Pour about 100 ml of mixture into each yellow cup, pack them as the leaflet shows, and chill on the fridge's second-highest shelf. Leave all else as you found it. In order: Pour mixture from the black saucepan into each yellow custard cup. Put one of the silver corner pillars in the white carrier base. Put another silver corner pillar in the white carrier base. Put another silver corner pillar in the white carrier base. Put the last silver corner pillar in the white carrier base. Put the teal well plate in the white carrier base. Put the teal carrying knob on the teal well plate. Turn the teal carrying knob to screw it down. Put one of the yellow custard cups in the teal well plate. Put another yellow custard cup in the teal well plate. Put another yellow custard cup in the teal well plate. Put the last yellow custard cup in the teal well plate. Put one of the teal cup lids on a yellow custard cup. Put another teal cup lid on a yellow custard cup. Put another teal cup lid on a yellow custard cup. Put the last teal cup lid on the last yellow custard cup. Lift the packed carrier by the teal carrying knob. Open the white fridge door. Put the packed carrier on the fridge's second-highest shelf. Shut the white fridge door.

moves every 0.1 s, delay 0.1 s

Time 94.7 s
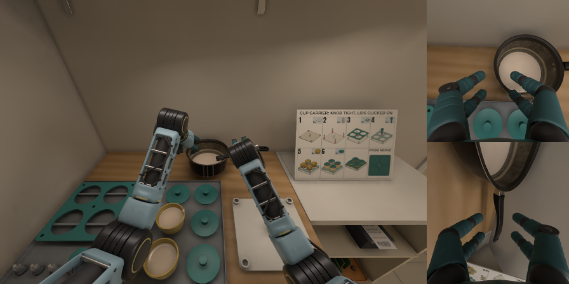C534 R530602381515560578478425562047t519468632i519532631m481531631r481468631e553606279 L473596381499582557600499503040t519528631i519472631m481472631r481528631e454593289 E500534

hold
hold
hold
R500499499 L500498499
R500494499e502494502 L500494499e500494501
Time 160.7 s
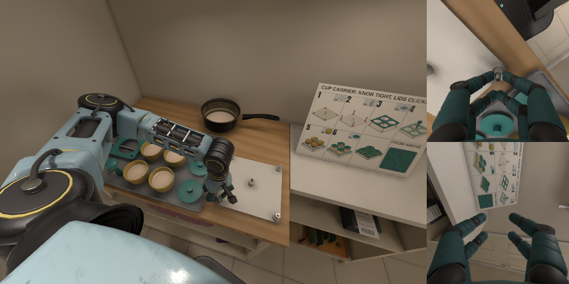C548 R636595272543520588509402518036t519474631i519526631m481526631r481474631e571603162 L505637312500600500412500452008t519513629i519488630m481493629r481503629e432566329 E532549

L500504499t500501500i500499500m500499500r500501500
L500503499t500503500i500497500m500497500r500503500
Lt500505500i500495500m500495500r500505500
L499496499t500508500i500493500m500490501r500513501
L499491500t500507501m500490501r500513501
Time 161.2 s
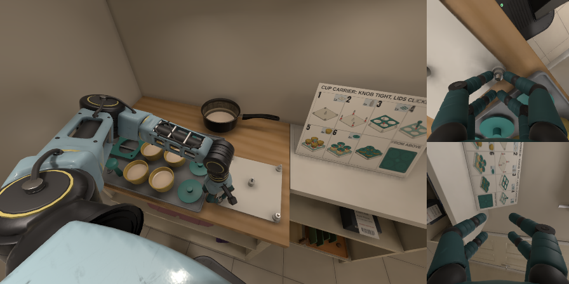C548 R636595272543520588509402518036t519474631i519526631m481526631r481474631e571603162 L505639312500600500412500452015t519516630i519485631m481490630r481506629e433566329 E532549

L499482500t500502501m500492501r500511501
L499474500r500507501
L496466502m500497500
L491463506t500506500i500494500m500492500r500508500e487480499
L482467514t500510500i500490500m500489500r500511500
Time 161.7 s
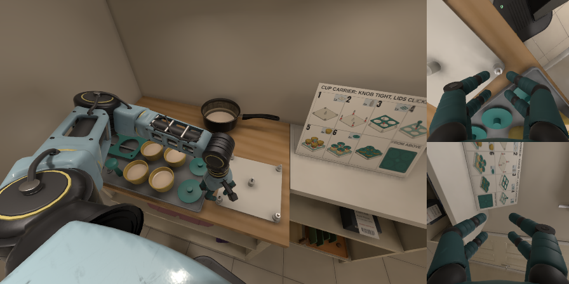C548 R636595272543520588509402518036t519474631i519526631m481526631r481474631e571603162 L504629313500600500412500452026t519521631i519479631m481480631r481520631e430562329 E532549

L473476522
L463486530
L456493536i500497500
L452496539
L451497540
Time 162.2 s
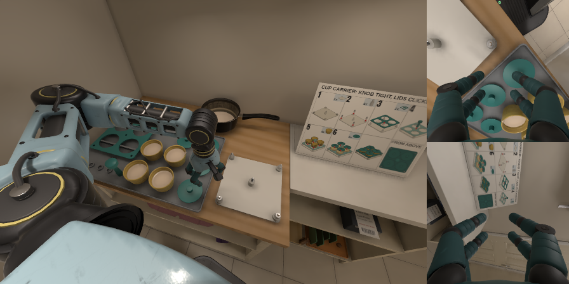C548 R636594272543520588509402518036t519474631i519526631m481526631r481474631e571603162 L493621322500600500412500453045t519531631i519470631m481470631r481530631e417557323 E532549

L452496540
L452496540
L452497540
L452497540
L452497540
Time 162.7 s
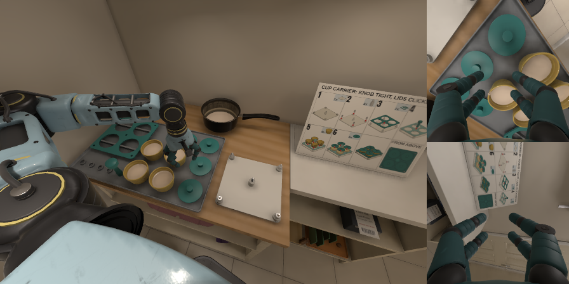C548 R636594272543520588509402518036t519474631i519526631m481526631r481474631e572603162 L472620339500600500412500453045t519531631i519469631m481469631r481531631e402554311 E532549

L451496539
L451496539
L452496539
L453496539
L455497537
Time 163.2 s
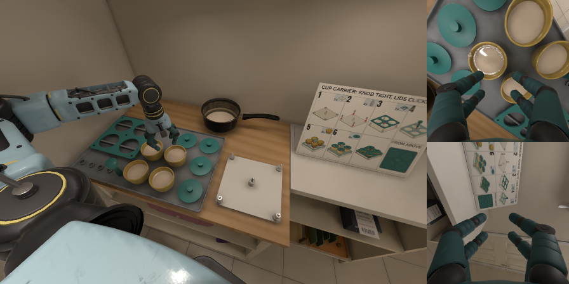C548 R636594272543520588509402518036t519474631i519526631m481526631r481474631e572603162 L452618356500600500412500453045t519531631i519469631m481469631r481531631e397552304 E532549

L460497532501498500500
L466498526501496500500
L471499522501494501500
L473500519500492501500
L474501517500488501500
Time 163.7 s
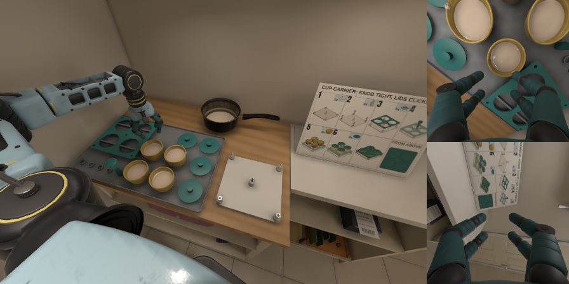C548 R636594272543520588509402518036t519474631i519526631m481526631r481474631e572603162 L435617370501600500414501449045t519531631i519469631m481469631r481531631e397552304 E532549

L474501515501485501500
L474502513501482501500
L474503510501480501500
L476503508501478500500
L478503507501477500500
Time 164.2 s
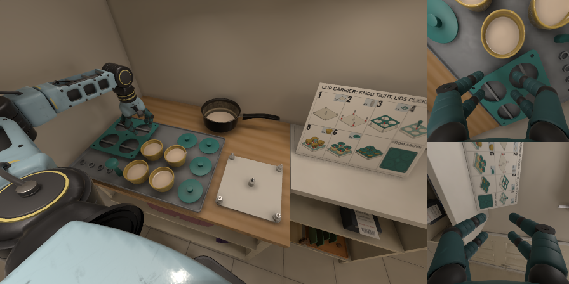C548 R636594272543520588509402518036t519474631i519526631m481526631r481474631e572603162 L423619377500600499429500429045t519531631i519469631m481469631r481531631e398552306 E532549

L480503506500477500500
L482504505500478501500
L483504504500480501500
L484503503501481501500
L486502502501484500500
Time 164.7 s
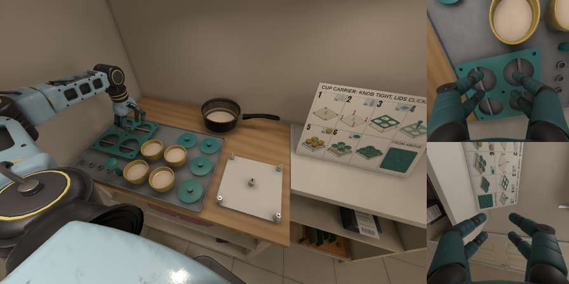C548 R636594272543520588509402518036t519474631i519526631m481526631r481474631e572603162 L414621380500600499455500411045t519531631i519469631m481469631r481531631e399553306 E532549

L489501502501487500500
L493500501500491500500
L495500501500494500500
hold
hold
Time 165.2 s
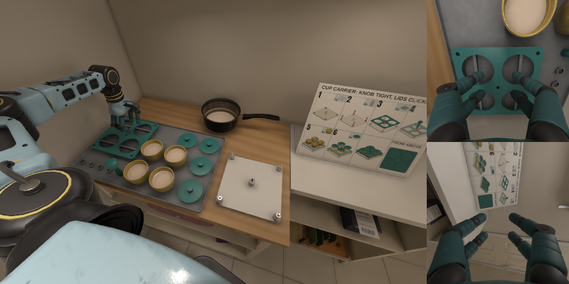C548 R636594272543520588509402518036t519474631i519526631m481526631r481474631e572603162 L410621381500600500471500404045t519531631i519469631m481469631r481531631e399553306 E532549

hold
hold
hold
L501499498
L501498498
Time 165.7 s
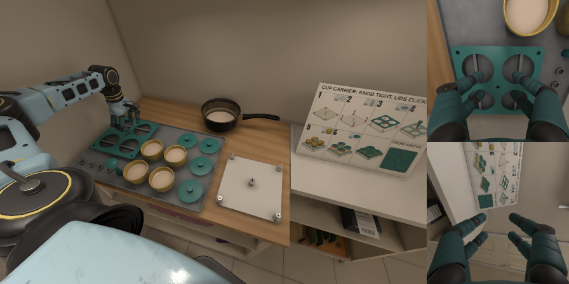C548 R636594272543520588509402518036t519474631i519526631m481526631r481474631e572603162 L410621381500600500471500404045t519531631i519469631m481469631r481531631e399553306 E532549

hold
hold
hold
L501503498
L501507498
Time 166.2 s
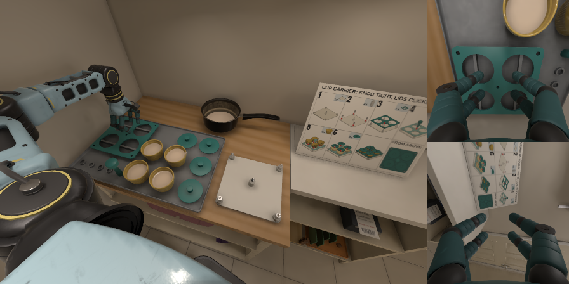C548 R636594272543520588509402518036t519474631i519526631m481526631r481474631e572603162 L410621381500600500471500404045t519531631i519469631m481469631r481531631e399553306 E532549

L500516498
L500522499
L500528499
L500529499
L500528499
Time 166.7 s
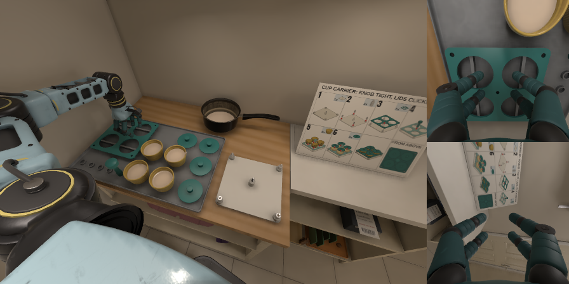C548 R636594272543520588509402518036t519474631i519526631m481526631r481474631e572603162 L411628381500600500471500404045t519531631i519469631m481469631r481531631e400554308 E532549

L500526499
L500521499
L500515499
hold
hold
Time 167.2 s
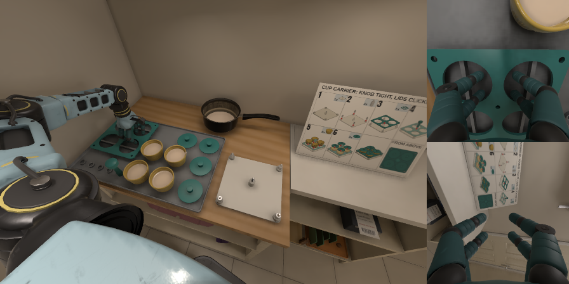C548 R636594272543520588509402518036t519474631i519526631m481526631r481474631e572603162 L411640381500600500471500404045t519531631i519469631m481469631r481531631e402557310 E532549

hold
L500499498t500495500i500505500m500505500r500495500
hold
L500500499t500495500r500495500
Lt500495500i500505500m500505500r500495500
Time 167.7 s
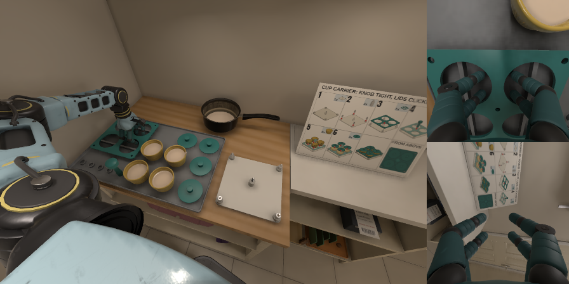C548 R636594272543520588509402518036t519474631i519526631m481526631r481474631e572603162 L411640381500600500471500404038t519527631i519473631m481473631r481527631e402557310 E532549

Lt500495500i500505500m500505500r500495500
Lt500495500i500505500r500495500
Lt500495500i500505500m500505500r500495500
Lt500499500i500505500m500504500r500495500
Li500499500m500501500r500499500
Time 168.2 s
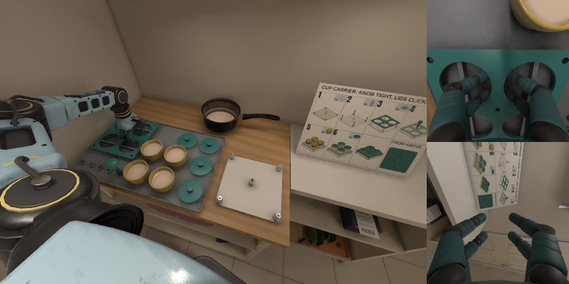C548 R636594272543520588509402518036t519474631i519526631m481526631r481474631e572603162 L411640381500600500471500404028t519521631i519478631m481478631r481522631e402557310 E532549

Lt500494498i500508498m500507498r500492498
Lt500488496i500515495m500514495r500485495
Li500516494m500515495r500485494
Lr500486495
Lt500491497i500515495
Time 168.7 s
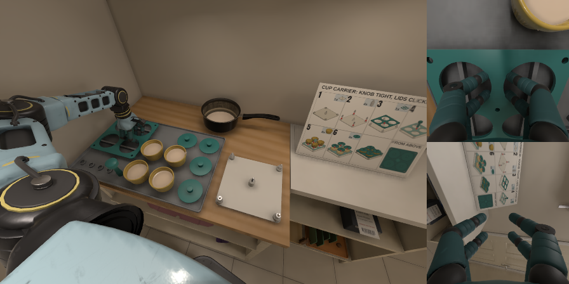C548 R636594272543520588509402518036t519474631i519526631m481526631r481474631e572603162 L411640381500600500471500404024t518519631i519479631m481479631r481519631e402557310 E532549

hold
hold
L500494498
L500487498
L500476499
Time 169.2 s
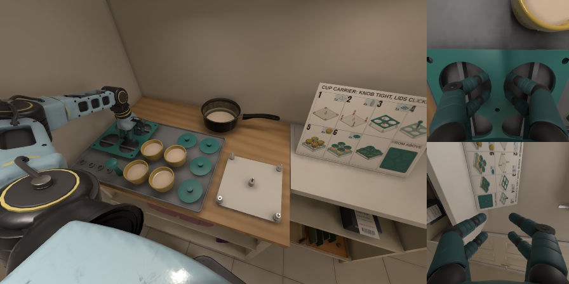C548 R636594272543520588509402518036t519474631i519526631m481526631r481474631e572603162 L411640381500600500471500404024t518519631i519479631m481480631r481519631e402557310 E532549

L501465499
L503455498i500516495m500515495r500486495
L506450496t501489497i500518494m500517494r500484494
L515454493t501488496i500520493m500520493r500482493
L524462489t501487495i500521492m500520492r500481492
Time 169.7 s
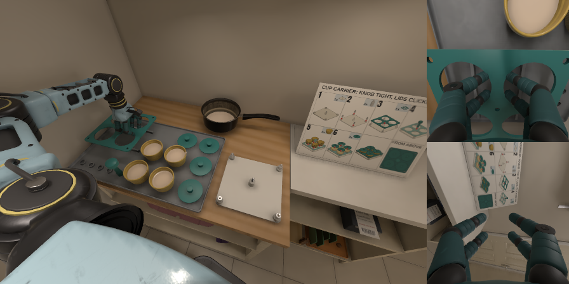C548 R636594272543520588509402518036t519474631i519526631m481526631r481474631e572603162 L412624380500600500471500404024t518519631i519479631m481480631r481519631e398553306 E532549

L538475483
L549486478
L558495473
L562499471
L565500470
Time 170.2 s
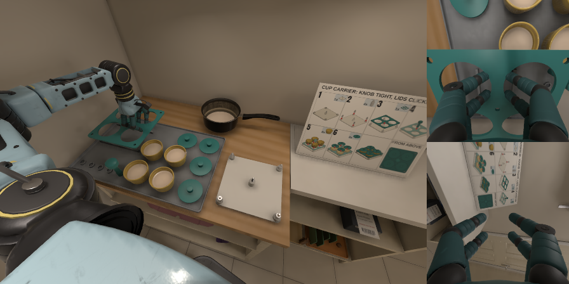C548 R636594272543520588509402518036t519474631i519526631m481526631r481474631e572603162 L427616374500600500471500404023t518519630i519479631m481480631r481519631e397551304 E532549

L566501470
L566501470
L566501470
L566500470499500500500
L566500470e523507526
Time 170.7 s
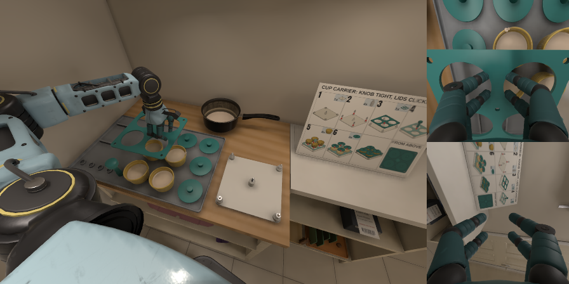C548 R636594272543520588509402518036t519474631i519526631m481526631r481474631e572604162 L454616362500600500471500404023t518519630i519479631m481480631r481519631e400553308 E532549

L565500470e529506528
L564500470
L564501470
L565501470
L565501471
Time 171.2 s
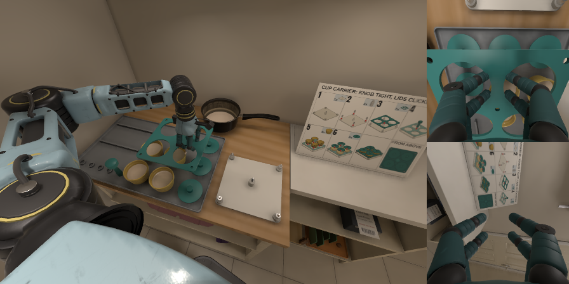C548 R636594272543520588509402518036t519474631i519526631m481526631r481474631e571603162 L482617350499600500471500404023t518519630i519479631m481480631r481519631e412557320 E532549

L565500471
L564500471e554508522
L564500470e559505519
L564500471
L564501471
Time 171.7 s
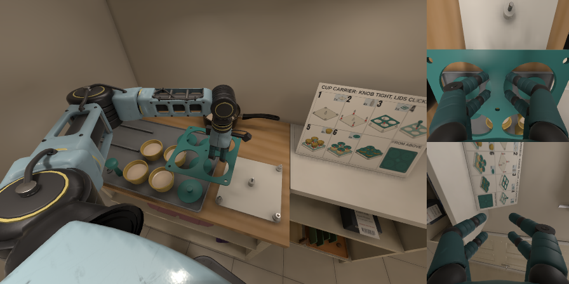C548 R636594272543520588509402518036t519474631i519526631m481526631r481474631e571604162 L513617337499600499471499404023t518519630i519479631m481480631r481519631e439561332 E532549

L563502471t500488496m500520492
L560504472
L554508475
L547513478
L538519482501500499500
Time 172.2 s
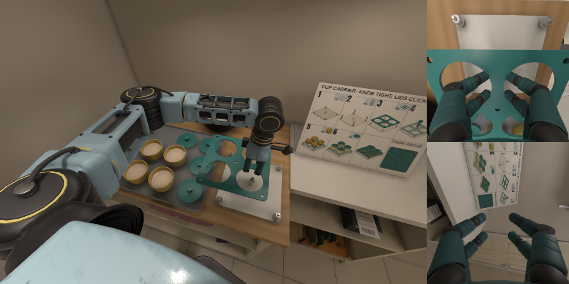C548 R636594272543520588509402518036t519474631i519526631m481526631r481474631e571603162 L536619327499600499471499404023t518519630i519479631m481480631r481519631e460563333 E532549

L529522486
L520520490
L513515494
hold
hold
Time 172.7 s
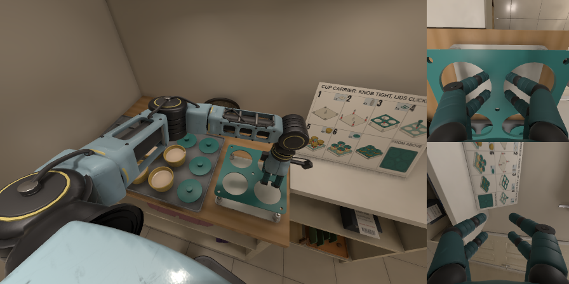C548 R636594272543520588509402518036t519474631i519526631m481526631r481474631e571603162 L549627321499600500471500404023t518519630i519479631m481480631r481519631e473568329 E532549

L499500500
hold
hold
hold
hold
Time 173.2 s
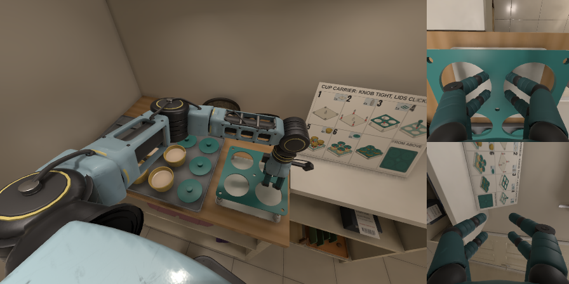C548 R636594272543520588509402518036t519474631i519526631m481526631r481474631e571603162 L550628321500600500471500404023t518519630i519479631m481480631r481519631e474568329 E532549

L497500501
Le500495501
hold
hold
hold
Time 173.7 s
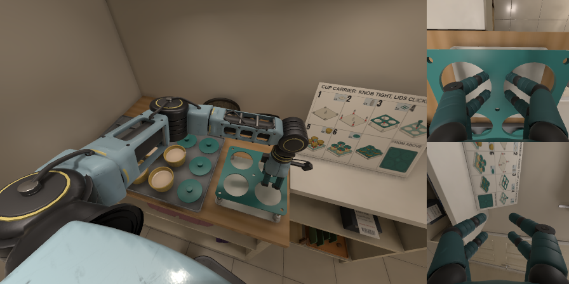C548 R636594272543520588509402518036t519474631i519526631m481526631r481474631e571603162 L550628321500600500471500404023t518519630i519479631m481480631r481519631e474567329 E532549

hold
L499501499501500501500
L499504498501500502500t501489496i499521491m499521491r499481492
L499508498
L499511498501500502500
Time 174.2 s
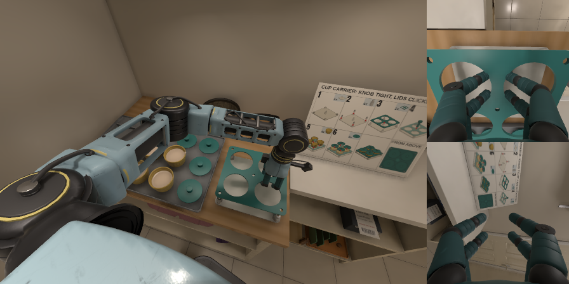C548 R636594272543520588509402518036t519474631i519526631m481526631r481474631e571603162 L550629321499600501471500404023t518519630i519480631m481480631r481519631e475568329 E532549

L499512498
L499513499i499520492m499520492r499480492
L498511499
L498509500
hold
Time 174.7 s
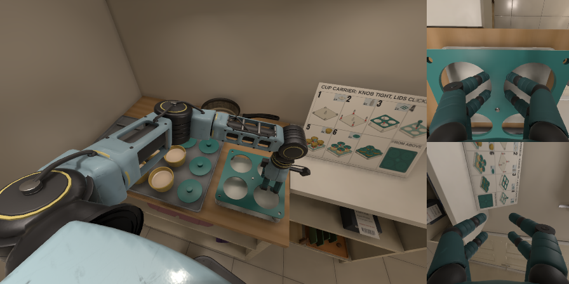C548 R636594272543520588509402518036t519474631i519526631m481526631r481474631e571603162 L550635320497600501471500404023t518519630i519480630m481480630r481519631e475570328 E532549

L499502500
hold
hold
hold
L498500499
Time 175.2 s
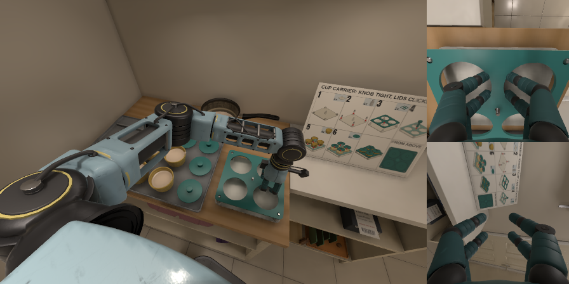C548 R636594272543520588509402518036t519474631i519526631m481526631r481474631e571603162 L550636321497600501471501404023t518519630i519480630m481480630r481519631e475570328 E532549

L498502499t501491497i499515494m499515494r499485494
L499503499t500497499i500505498m500505498r500495498
L499503500t500501500i500499500m500499500r500501500
Lt500503500i500497500m500497500r500503500
Lt500505500i500496500m500495500r500505500
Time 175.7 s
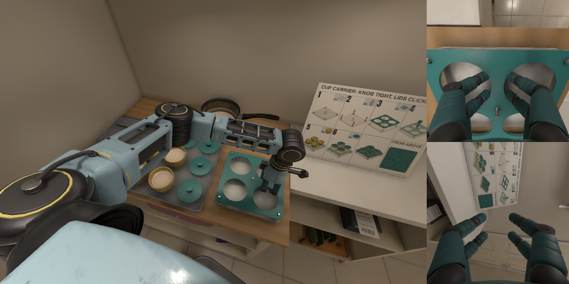C548 R636594272543520588509402518036t519474631i519526631m481526631r481474631e571603162 L550637320497600501471501404027t518521630i519478630m481479631r481521631e476571327 E532549

L499496500t500509500i500491500m500491500r500510500
L499490500
L499479499i500495500m500495500r500506500
L498469499t500506500i500494500m500494500r500506500
L493461500
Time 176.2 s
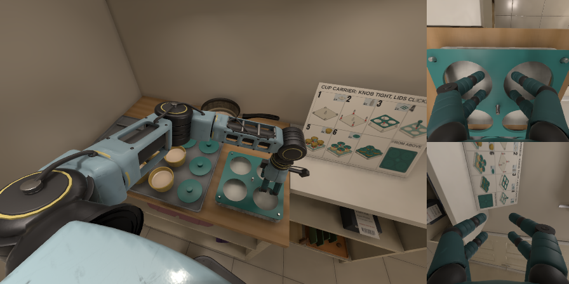C548 R636594272543520588509402518036t519474631i519526631m481526631r481474631e571603162 L550633320497600501471501404044t518530630i519470630m481470631r481530631e475569328 E532549

L486458501
L471466502
L457476503500500500500e460487512
L443487504
L436492504
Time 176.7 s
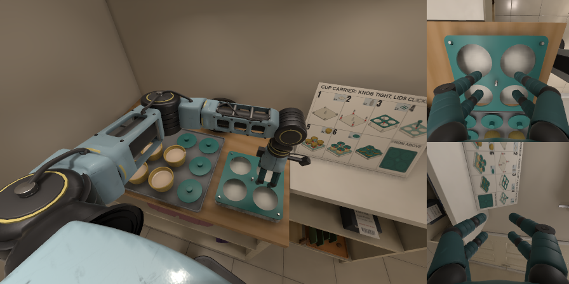C548 R636595272543520588509402518036t519474631i519526631m481526631r481474631e571603162 L542619321498600502471501404052t518534630i519466630m481466631r481534631e467564332 E532549

L432495504
L431496503
L431496503
L430496503
L430496504
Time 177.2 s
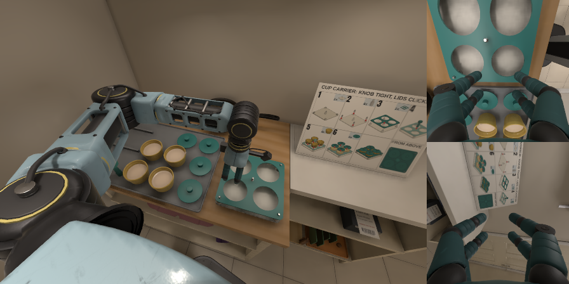C548 R636594272543520588509402518036t519474631i519526631m481526631r481474631e571603162 L512616323499600502471502404052t518534630i519466630m481466631r481534631e434561331 E532549

L430496504
L431496504
L431496503
L431496503499500501500
L431495504
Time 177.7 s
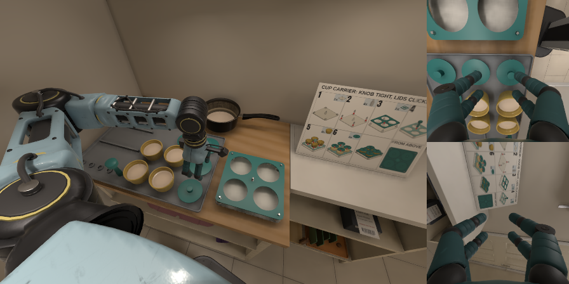C548 R636594272543520588509402518036t519474631i519526631m481526631r481474631e572603162 L483615325499600502471502404052t518534630i519466630m481466631r481534631e405555314 E532549

L431495504
L431496504e460482434
L431496503
L432496503
L434496504500498501500
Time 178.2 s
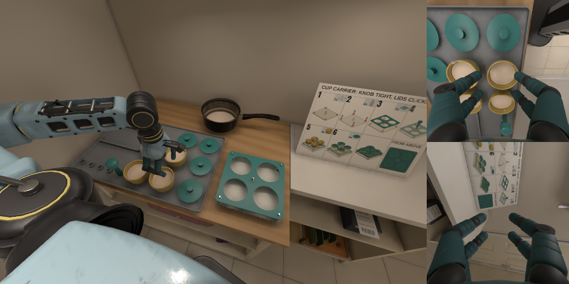C548 R636594272543520588509402518036t519474631i519526631m481526631r481474631e572603163 L454613327499600502471501404052t518534630i519466630m481466631r481534631e388547286 E532549

L437496505500495501500
L441497506500492500500e494494453
L445498507500490500500
L450499508500487500500
L454500509499484500500
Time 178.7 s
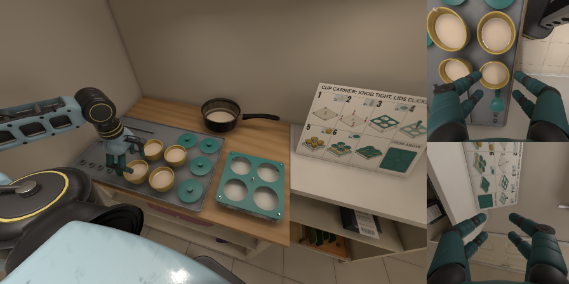C548 R636594272543520588509402518036t519474631i519526631m481526631r481474631e572603163 L429612329499600501480501402052t518534630i519466630m481466631r481534631e386544266 E532549

L459500510499481500500
L463500510499480500500
L468500509500482500500e500502495
L474500507500485500500
L482500505500489500500
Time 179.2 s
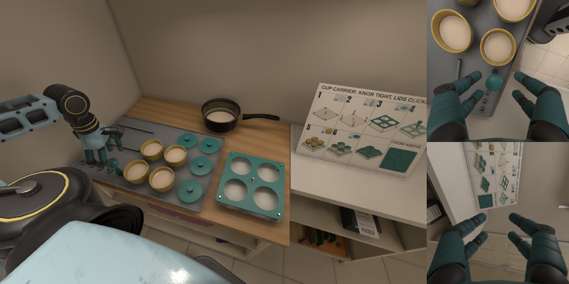C548 R636594272543520588509402518036t519474631i519526631m481526631r481474631e572604163 L412612333500600500506500400052t518534630i519466630m481466631r481534631e386544263 E532549

L488500503500492501500
hold
hold
hold
hold
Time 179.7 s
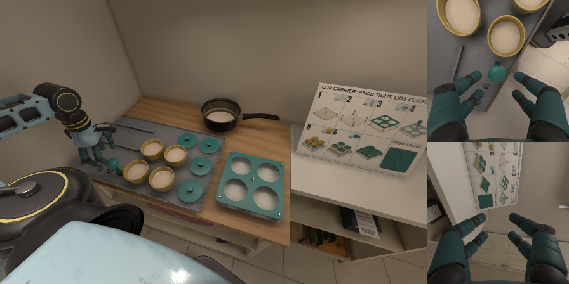C548 R636594272543520588509402518036t519474631i519526631m481526631r481474631e572603163 L408612334500600500515500401052t518534630i519466630m481466631r481534631e386543263 E532549

hold
hold
L501499499
hold
hold
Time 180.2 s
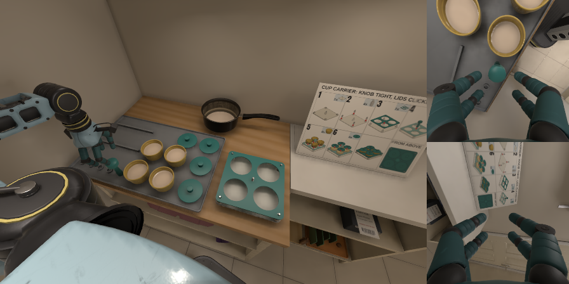C548 R636594272543520588509402518036t519474631i519526631m481526631r481474631e572604163 L408612334500600500515500401052t518534630i519466630m481466631r481534631e386543263 E532549

L501500499
hold
hold
L500504500
L500510500
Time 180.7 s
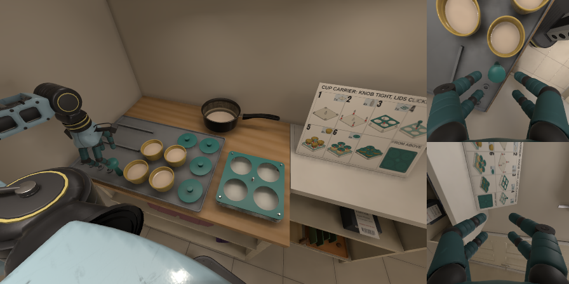C548 R636594272543520588509402518036t519474631i519526631m481526631r481474631e572603163 L408612334500600500515500401052t518534630i519466630m481466631r481534631e386543263 E532549

L500519501
L500525501
L500528501
L500526500t500495500i500505500m500505500r500495500
L500518499
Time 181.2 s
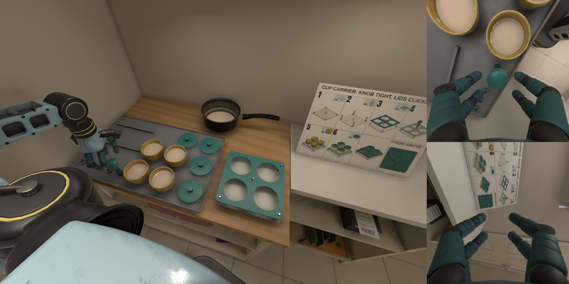C548 R636594272543520588509402518036t519474631i519526631m481526631r481474631e572603163 L408620335500600500515500401052t518534630i519466630m481466631r481534631e386544265 E532549

L500510499
Lt500496500i500504500m500505500r500495500
Lt500496500i500504500m500505500r500495500
Lt500496500i500504500
Lt500496500i500504500m500504500r500495500
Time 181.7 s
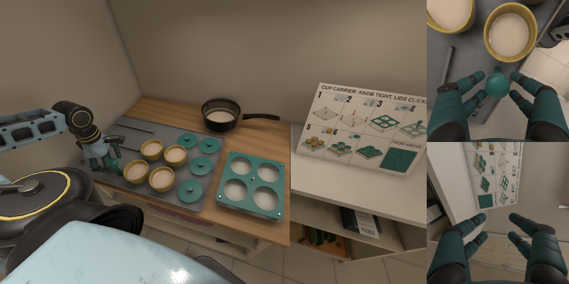C548 R636594272543520588509402518036t519474631i519526631m481526631r481474631e572603163 L408625335500600500515500401039t518527631i519472631m481473631r481527631e386544267 E532549

Lt500496500i500504500m500504500r500495500
Lt500496500i500504500m500504500r500495500
Lt500496500i500504500m500504500r500495500
Lt500496500i500504500m500504500r500495500
Lt500496500i500504500m500504500r500495500
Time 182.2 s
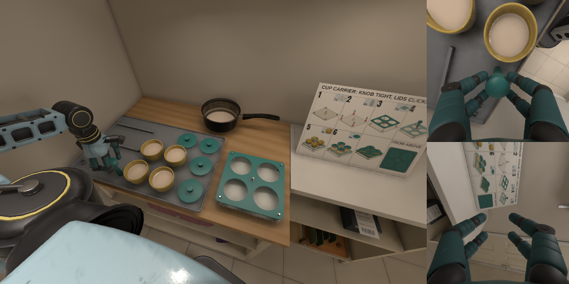C548 R636594272543520588509402518036t519474631i519526631m481526631r481474631e572604163 L408625335500600500515500401029t518522631i519477631m481478631r481521631e386544267 E532549

Lt500496500i500501500m500499500r500501500
L500497500t500496499i500507498m500508498r500492497
L500493500t500489496i500520493m500521492r500480492e499503495
L500483500t500487495i500523491m500524490r500476490
L500473499m500522491r500478491
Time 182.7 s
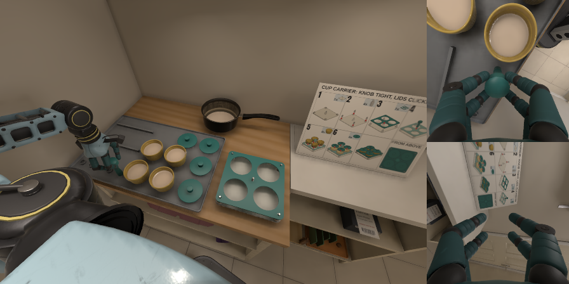C548 R636594272543520588509402518036t519474631i519526631m481526631r481474631e572603163 L408624335500600500515500401022t518518630i519480630m481481631r481518630e386544266 E532549

L502462499i500520492r500479491
L504454499t500487495i500521491m500522491r500478490
L515458498500497500500t500485494i500524489m500525489r500475488
L530470497500494500500t500483493i500527487m500527487r500472486
L548484495500491500500t499483492i500528486m500528486r500471485e500502515
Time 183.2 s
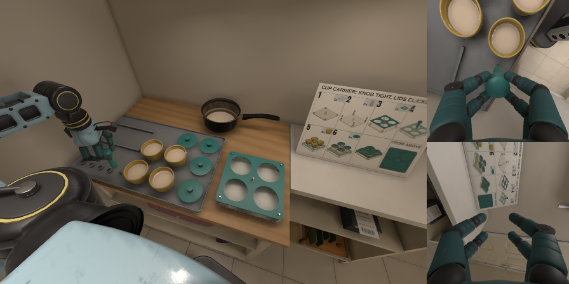C548 R636594272543520588509402518036t519474631i519526631m481526631r481474631e572604163 L411608335500600501517501401020t519518630i519481630m481482630r481517630e386543263 E532549

L560493495499489500500e499506525
L566498494499487499500
L568500494500487499500
L568501493500486499500
L568500493500487499500
